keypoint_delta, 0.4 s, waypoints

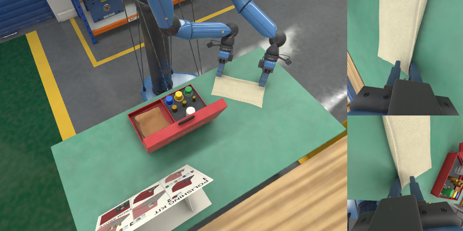R 208 1000 802, -19 82 -54, -26 -57 -78, 25. L 421 1000 732, -18 83 -53, 27 56 78, 25. Base. Camera 1843, -3 88 48, 100 4 0

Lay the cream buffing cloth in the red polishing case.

R502489505501504504499499497 L501490506501499500501499500 B500500500
